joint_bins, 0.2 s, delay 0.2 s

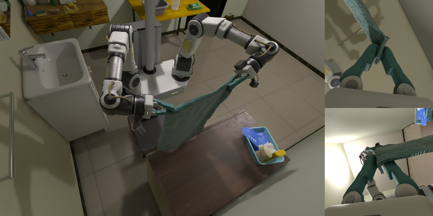R joints 62 -1 37 104 -97 -89 162, 454 -145 1296, 41 90 -14, 2 -16 -99, 2. L joints -32 7 -54 87 -110 -98 35, 450 120 1300, 20 -88 -43, 70 -18 69, 2. Torso joints 639. Camera 696 -326 1741, -48 30 -83, 43 90 7

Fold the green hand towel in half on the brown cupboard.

130 153 147 117 118 156 126 0 129 139 129 129 139 152 114 0 127
